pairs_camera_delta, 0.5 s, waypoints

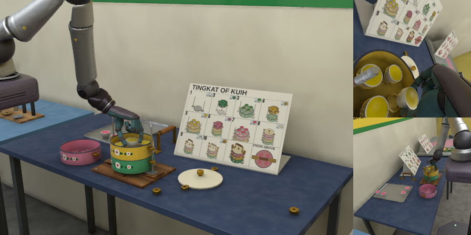R -155 82 1508, 19 98 4, 98 -19 11, 23, tips 15 21 124, 15 73 125, 6 45 62, -10 42 56, -22 41 51. Base. Camera 659, -1 -95 -30

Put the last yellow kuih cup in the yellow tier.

position x=-1 y=+6 z=+3 rotation rx=+0.0 ry=+0.0 rz=+0.1 grip=-15 thumb thumb_x=+1 thumb_y=+12 thumb_z=-2 index index_x=+2 index_y=-10 index_z=-2 middle middle_x=+0 middle_y=-1 middle_z=+1 ring ring_x=+0 ring_y=+0 ring_z=+0 little little_x=+1 little_y=-1 little_z=+1 | base forward=+0 left=+0 turn_left=+0.0
